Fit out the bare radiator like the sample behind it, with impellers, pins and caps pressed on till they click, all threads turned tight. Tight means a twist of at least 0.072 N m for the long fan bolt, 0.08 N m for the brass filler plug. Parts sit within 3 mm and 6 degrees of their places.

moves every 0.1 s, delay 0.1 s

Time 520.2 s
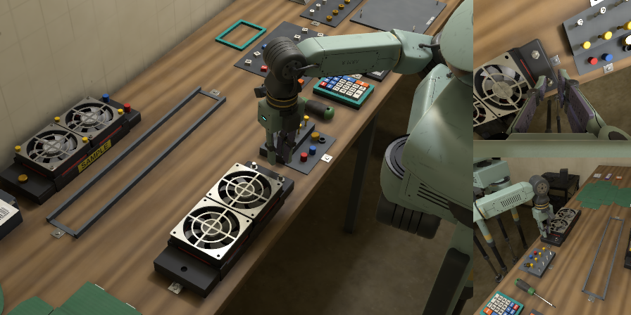C543 R520737509500600499578501563020e608690525

R510500544501474500500e516499493
R507503533501480500500e511495494
R505504522501487500500e507496496
R502504509501494500500e503501499
R501503504e500502500
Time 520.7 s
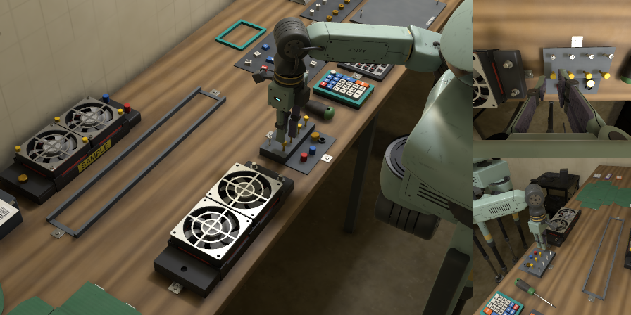C543 R523738524500600500555500584020e613690523

R500502500e499500500
Re499500500
hold
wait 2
R500505499
R500509498
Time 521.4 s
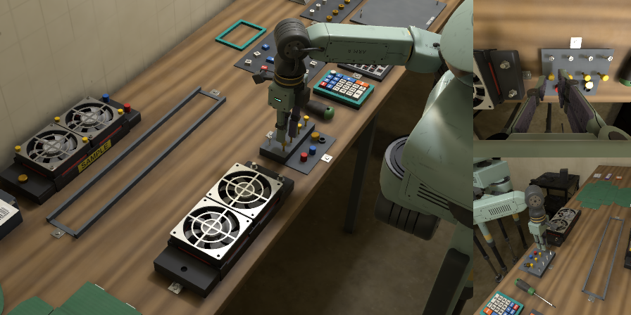C543 R523739524500600500555500584020e613691523

R500510499
R499508500
R500505500
hold
hold
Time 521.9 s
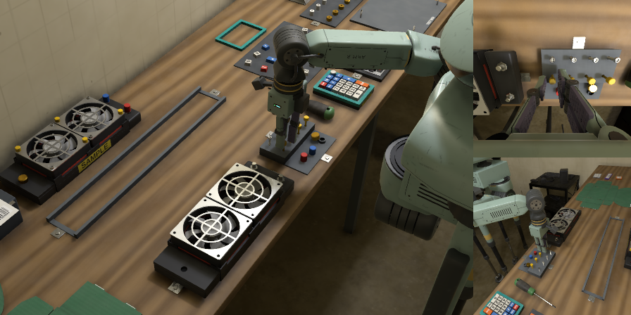C543 R523743524500600500555500584020e613692523

R500500500500500500480
hold
hold
hold
hold
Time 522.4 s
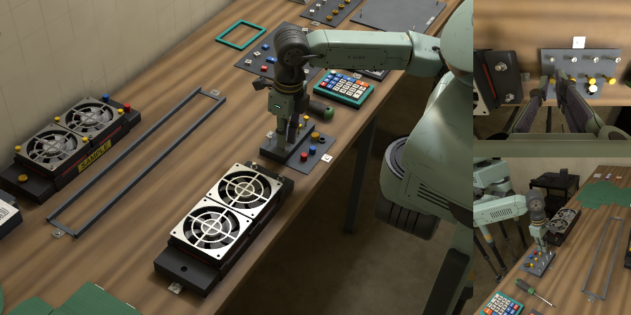C543 R523743524500600500555500584010e613692523

hold
hold
hold
hold
hold
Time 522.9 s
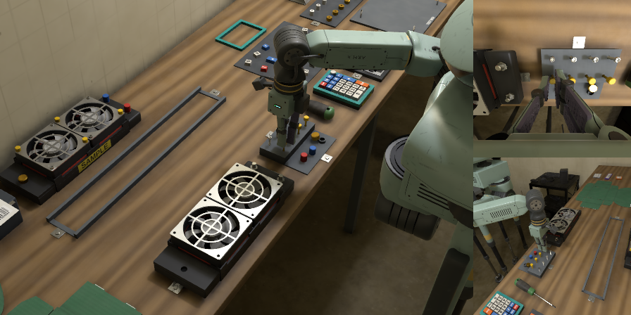C543 R523743524500600500555500584009e613692523

R500489500
R500477499
R499468496
R498466491
R496471476
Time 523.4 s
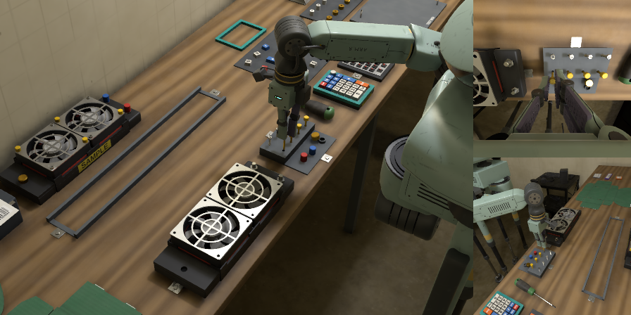C543 R523733522500600500555500584009e612686522

R495481460
R494491452
R493495450
R493497450
R494498453
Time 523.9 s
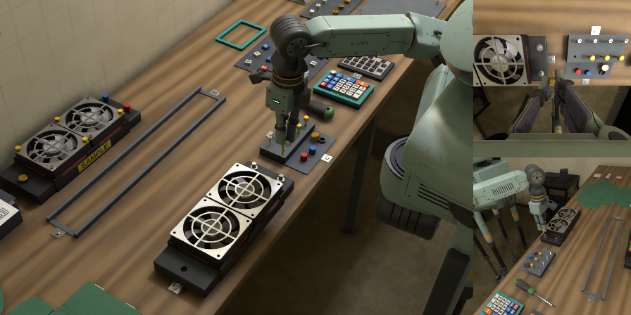C543 R521725504500600501555499584009e608679521

R495499463
R496500474
R498502486
R499503495
hold
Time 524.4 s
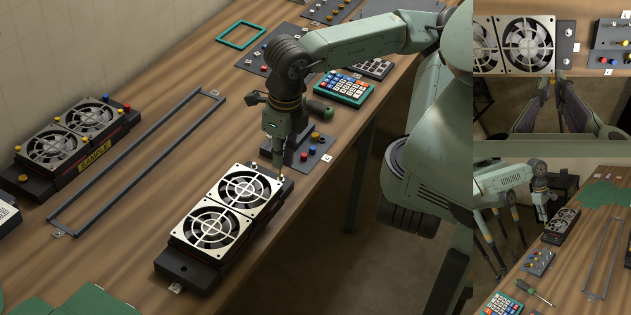C543 R518725486500600500555500584009e601673521

hold
hold
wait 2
R500503501
R500507501
R500507500
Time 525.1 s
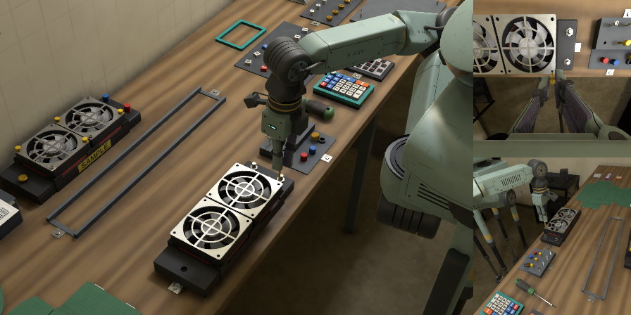C543 R518727487500600500555500584009e601674522

R500505500
R500504500500499500500
R500504500
R500504500
R500505500
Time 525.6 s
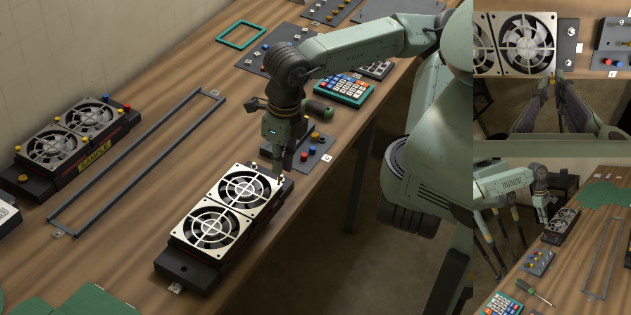C543 R518729487500600500554500584009e601675522

hold
hold
hold
R500505500
R500510500
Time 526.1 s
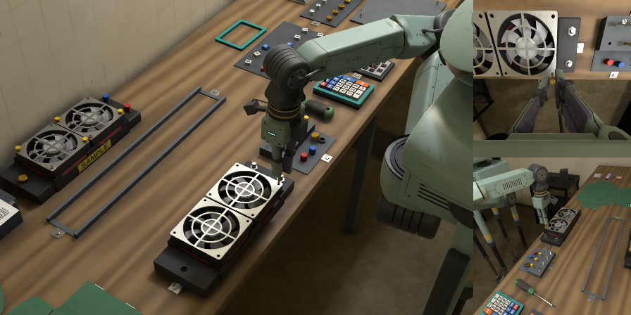C543 R518731487500600500554500584009e601675523

R500512500
R500511501
R500511500
R500511500
R500510500
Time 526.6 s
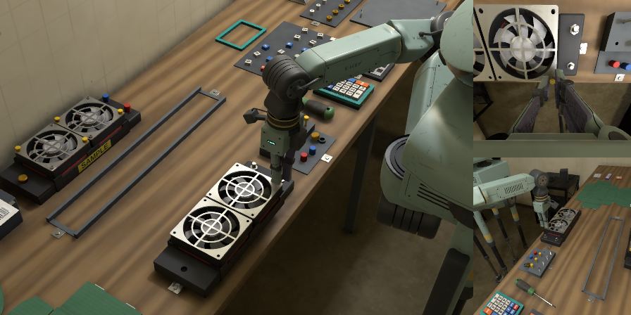C543 R518737486500600500554500584009e601677523

R500511501
R500514501
R500515501
R500514501
R500515501
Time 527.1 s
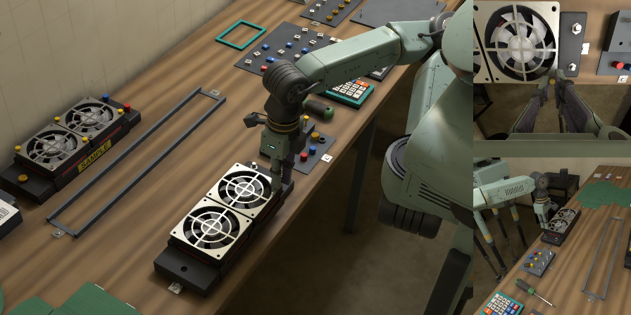C543 R518738486499600500554500584009e600678524

R500510501
R500504501
R500501501
R500499501
hold
R500498501
hold
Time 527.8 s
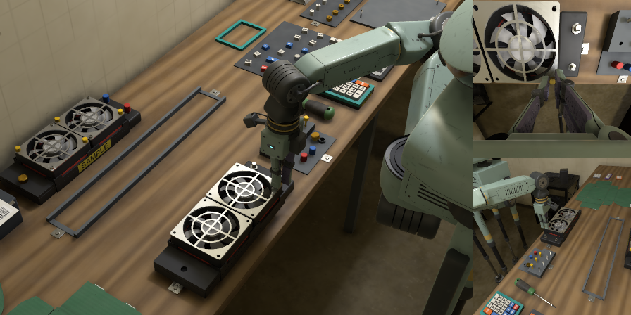C543 R518738486500600500554500584009e601677524

hold
R500499501500501500510
R500500501500501500509
R500500501
hold
R500496500
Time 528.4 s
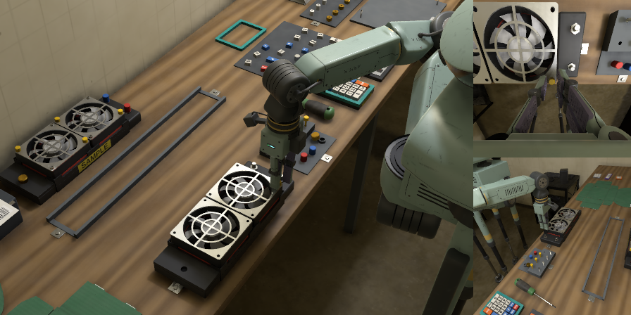C543 R518738487500600500555500584018e601677524

R500492501
R502491508
R504493517
R507497530500499500503
R509499541500500500503
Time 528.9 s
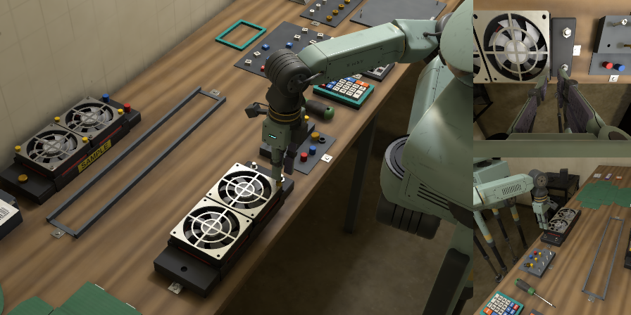C543 R520735494500600500554500584019e605679522

R510500546
R511500548
R511500549
R511500548
R510501547
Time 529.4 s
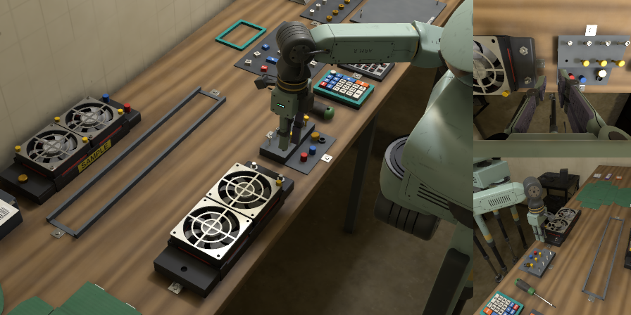C543 R525734519500600499555501584021e615686520

R509502541
R506507530
R503511516
R501510506
R501506501
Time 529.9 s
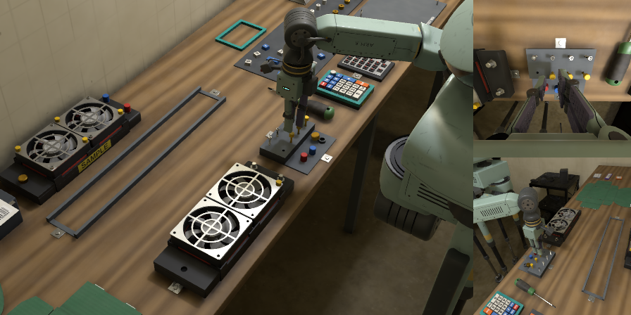C543 R528738532500600499555501584021e617689521

R500502499
hold
hold
R500500500
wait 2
R500505499
R500509499
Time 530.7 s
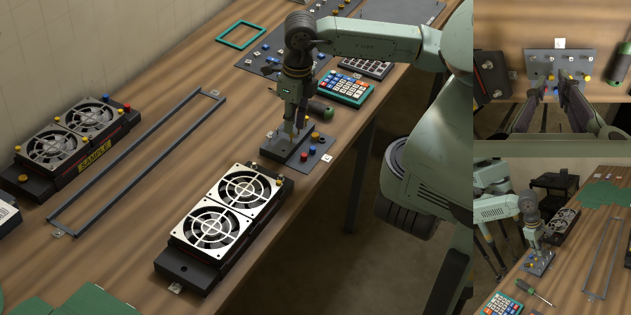C543 R528739531500600500555500584021e617690520

R501510499
R501508500e499508502
R500505500e498506502
R500503500
hold
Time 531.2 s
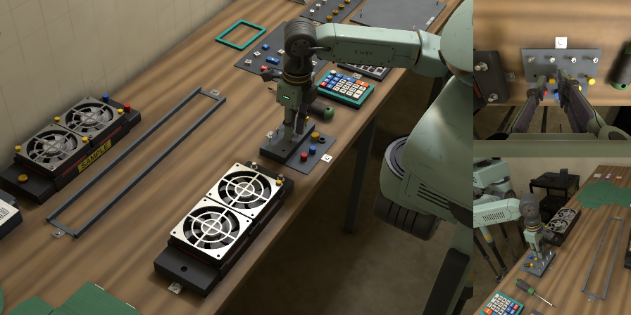C543 R528743531500600500555500584021e618692521

hold
R500500500500500500479
hold
hold
hold
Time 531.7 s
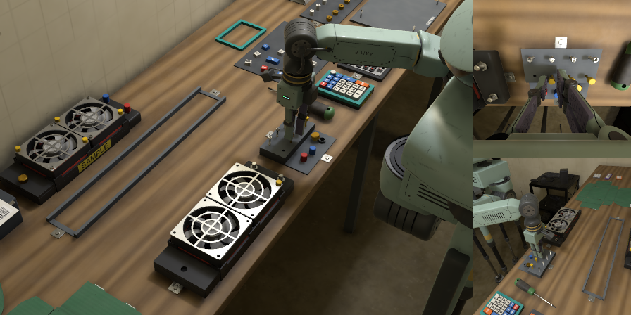C543 R529743531500600500555500584010e618693521

hold
hold
hold
hold
hold
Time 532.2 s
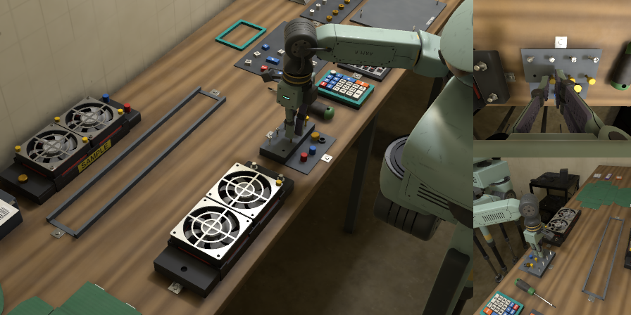C543 R529743531500600500555500584009e618693521

hold
R500488500
R499476499
R498465498
R495462494
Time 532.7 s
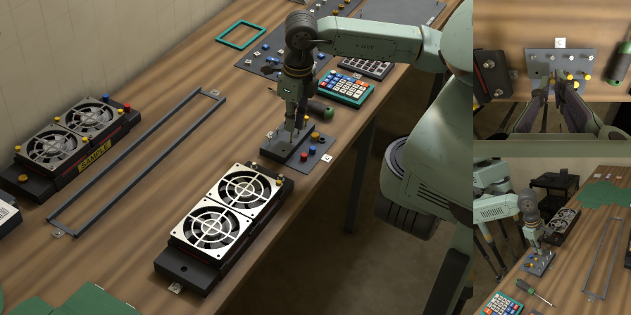C543 R528735531500600500555500584009e617688520

R485468481
R474481467
R466491458500499499500
R464497455
R464500455
